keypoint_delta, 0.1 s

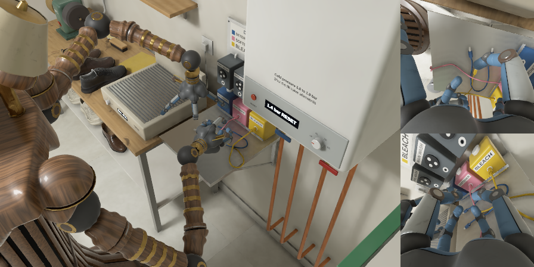R 48 1126 1180, 50 27 82, -27 95 -16, 36, tips 0 -28 179, 28 0 179, 0 28 179, -28 0 179. L -73 1130 1290, 0 100 0, -11 0 99, 44, tips 0 32 163, 146 0 158, 0 -32 163, -146 0 157. Base. Camera 2115, -3 70 71, 100 4 0

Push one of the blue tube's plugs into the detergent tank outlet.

R520490464480495514466500517t500500500i500500500m500500499r500500500 L510536506501500496501500505t500500500i500500500m500500500r500500500 B500500500
